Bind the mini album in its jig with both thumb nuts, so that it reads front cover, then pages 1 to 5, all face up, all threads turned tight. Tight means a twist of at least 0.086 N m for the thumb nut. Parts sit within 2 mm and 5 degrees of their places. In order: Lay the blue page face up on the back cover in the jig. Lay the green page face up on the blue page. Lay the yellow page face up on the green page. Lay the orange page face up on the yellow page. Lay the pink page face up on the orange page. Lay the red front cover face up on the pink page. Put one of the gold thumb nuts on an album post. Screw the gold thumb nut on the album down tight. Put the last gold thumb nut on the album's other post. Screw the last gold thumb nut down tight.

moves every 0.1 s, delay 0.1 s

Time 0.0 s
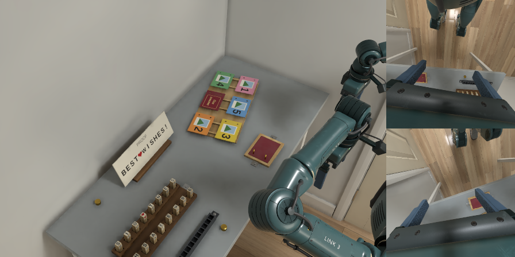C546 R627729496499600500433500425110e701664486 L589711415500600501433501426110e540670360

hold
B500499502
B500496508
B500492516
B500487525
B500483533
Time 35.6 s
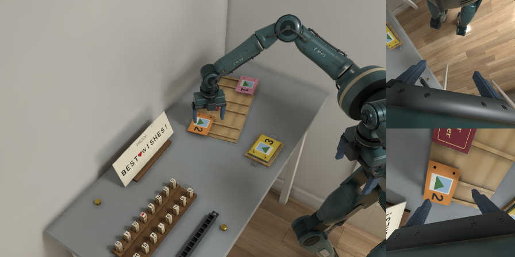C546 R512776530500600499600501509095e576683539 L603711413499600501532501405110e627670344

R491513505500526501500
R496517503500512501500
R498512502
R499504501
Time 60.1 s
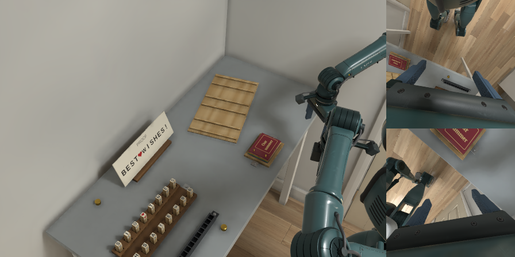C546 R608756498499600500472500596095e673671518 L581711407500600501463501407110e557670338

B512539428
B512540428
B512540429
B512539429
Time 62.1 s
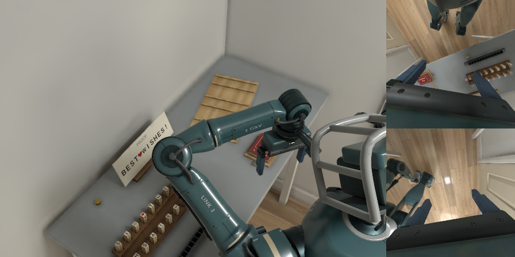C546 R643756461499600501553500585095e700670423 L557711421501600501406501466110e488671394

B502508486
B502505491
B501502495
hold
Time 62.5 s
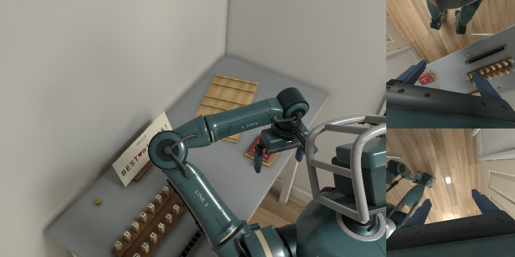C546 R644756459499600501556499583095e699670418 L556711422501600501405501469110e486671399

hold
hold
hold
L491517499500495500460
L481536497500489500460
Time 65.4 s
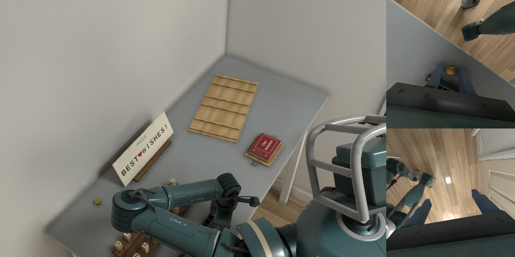C546 R644756459499600501556500583095e700670418 L523787419500600500479500402036e461709384

hold
L500500500500500500464
hold
hold
hold
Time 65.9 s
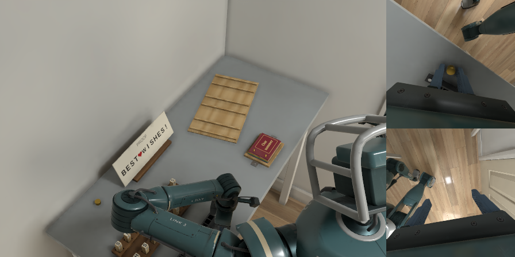C546 R644756459499600501556500583095e700670418 L523788419500600500479500402025e461709384

hold
hold
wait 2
L500485500
L500469501500499500500
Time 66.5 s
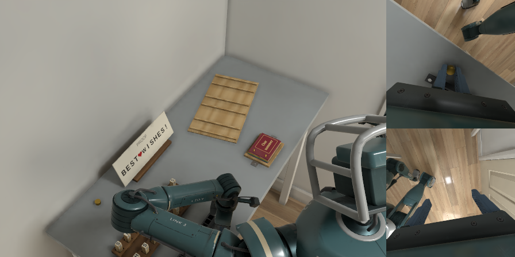C546 R644756459499600501556500583095e700670418 L523788419501600500479500402019e461709384

L502461506500494500500
L505464515500489500500e506480507
L512477532500483500500
L519491548500478501500
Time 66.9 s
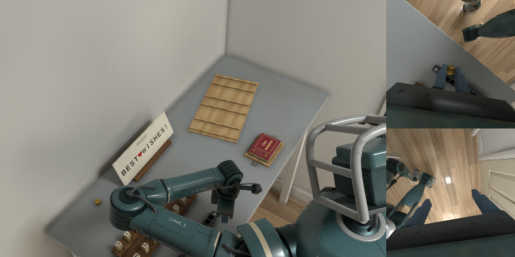C546 R644756459499600501556500583095e700671418 L524773422501600500487500401019e462702384

L523498557500476501500
L523499558500476500500
L523500558501476500500e534499540
L523500559501476500500e538499538
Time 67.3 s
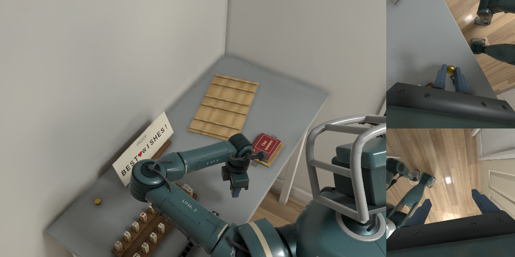C546 R644756459499600501556499583095e699671418 L533770445500600499521499402019e474701402

L523501559501476500500
L523501559501476500500
L522500559502476500500
L521500556502476501500
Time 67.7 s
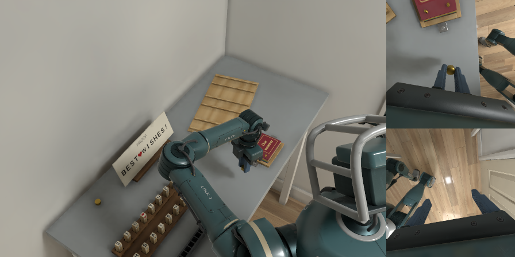C546 R644756459500600501556499583095e699670418 L543770470501600499554499416019e491702418

L518501546501478501500
L513503534501481500500
L506510521501488500500
L502516511501495501500
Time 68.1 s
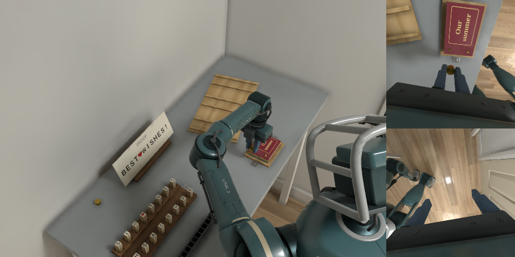C546 R644756459499600501556499583095e699670418 L552770489501600499578499438019e511706427

L500513504
hold
hold
hold
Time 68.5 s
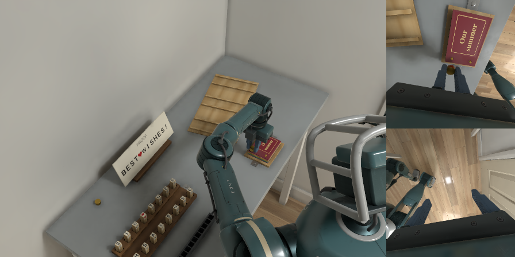C546 R644756459499600501556500583095e699671418 L552775492500600500581500441019e514709428

L505501508
L509503514
L508504510
L502505504
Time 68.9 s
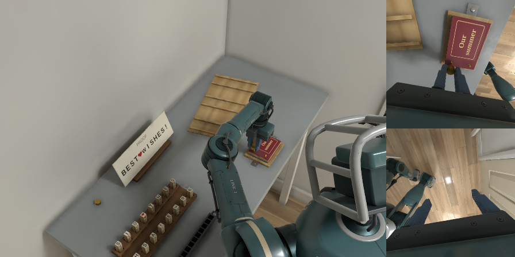C546 R644756459499600501556500583095e700671418 L554775495500600500581500441019e519710429

L499506500
L500507500
L500506500
L500506500
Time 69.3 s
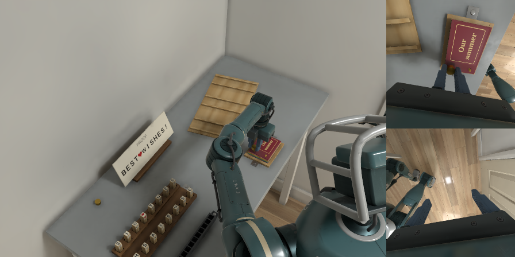C546 R644756459499600501556500583095e699671418 L554778496500600500581500441019e521712430

hold
hold
hold
L500500500500522500500
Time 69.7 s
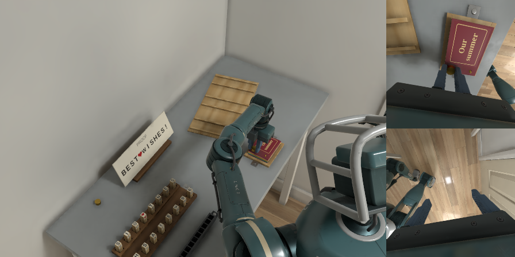C546 R644756459499600501556500583095e700671418 L554779496500600500581500441019e521713430

L500501500500544500500
L501501500500552500500
L501501500500553500500
L500501500500553500500
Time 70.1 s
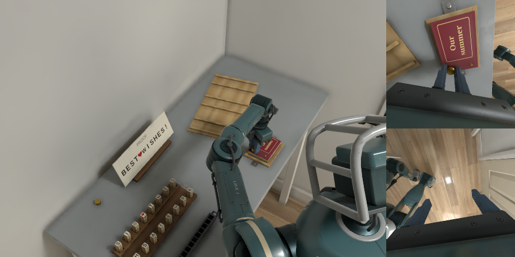C546 R644756459499600501556500583095e700671418 L554779496500600500542500409019e521714430

L500501500500553500500
L500500500499554500500
L500500500499554500500
L500501500500554500500
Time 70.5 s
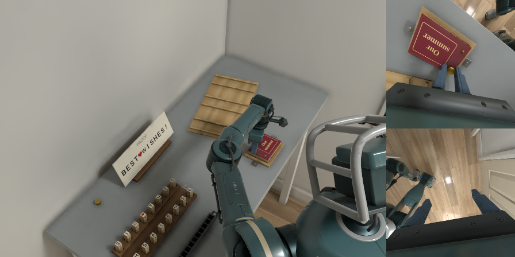C546 R644756459499600501556500583095e700671418 L554780496500600500465500406019e521714430

L500501500500553500500
L500500500499553500500
L500500500499554500500
L500501500499554500500
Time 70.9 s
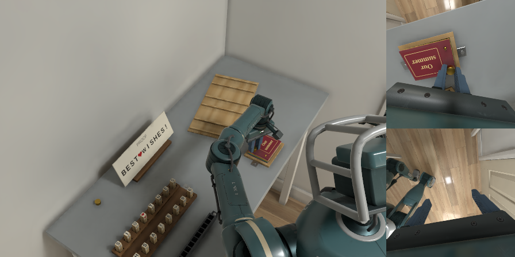C546 R644756459499600501556500583095e700671418 L554780496500600500409500459019e520715430

L500501500499550500500
L500500500500531500500
L500500500500511500500
L500500500500502500500
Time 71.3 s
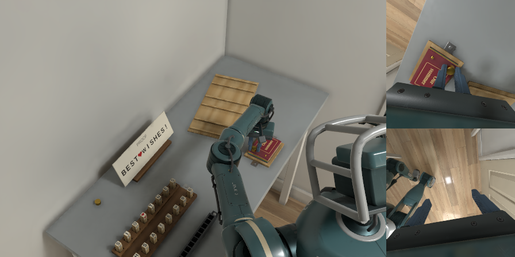C546 R644756459499600501556500583095e700671418 L554780496500600500403500524019e520716430

hold
L500501500500500500510
L500501500500500500509
L500500500
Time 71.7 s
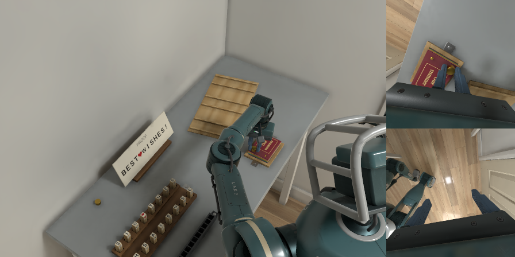C546 R644756459499600501556500583095e700671418 L554780496500600500403500526023e520716430

hold
L500499500500496500500
L500500500500476500500
L499500500500454500500
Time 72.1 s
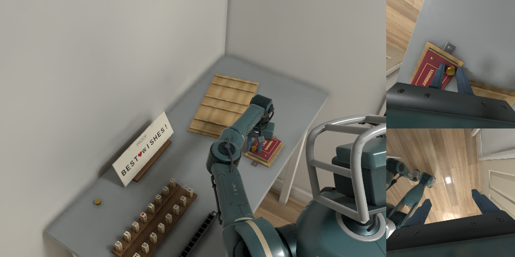C546 R644756459499600501556500583095e700671418 L554780496500600500403500524028e520716430

L500500500500443500500
L500499500500441500500
L500500500500441500500e500496500
L499500500500441500500
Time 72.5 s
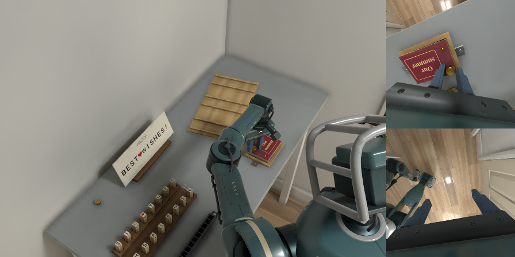C546 R644756459499600501556500583095e700671418 L554780496501600500413500450028e520715430

L500500500500441500500
L500500500500441501500
L500500500500441501500
L500500500500441500500
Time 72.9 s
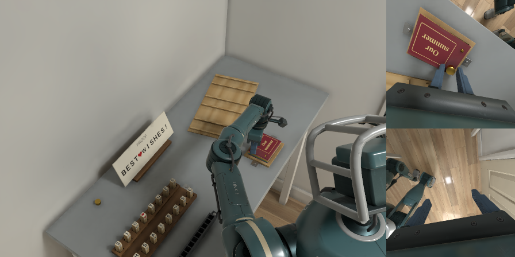C546 R644756459499600501556500583095e700671418 L554780496501600500482500402028e521714430

L500500500501441500500
L500500500500441501500
L500500500500441500500
L500500500500441500500
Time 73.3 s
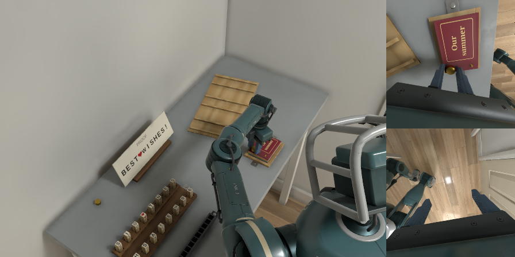C546 R644756459499600501556500583095e700671418 L554780496500600500564500423028e521714430

L499500500500441500500
L500500500500442501500
L500500500500441501500
L500500500500441500500e501495501
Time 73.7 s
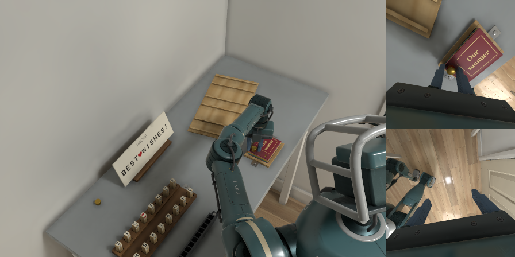C546 R644756459499600501556500583095e700671418 L554780496501600500600499500028e521713430

L500500500500441500500
L500500500500441501500
L500500500500441501500
L500499501500441500500
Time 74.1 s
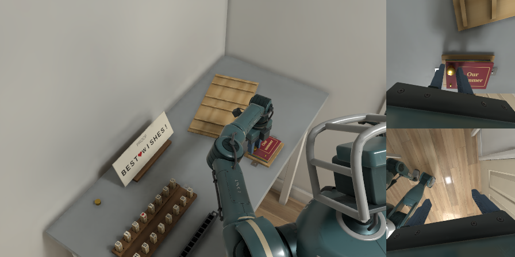C546 R644756459500600501556499583095e699670418 L554780496500600500564500577028e521712430

L500500500500441500500
L500500500500445500500
L500500500500466500500
L500500500500487500500
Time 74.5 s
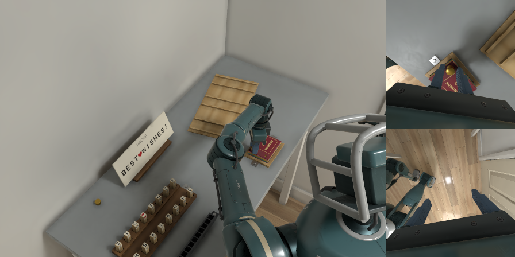C546 R644756459499600501556500583095e699670418 L554780496501600500485500599028e522711430

hold
hold
hold
L501501499500500500472
hold
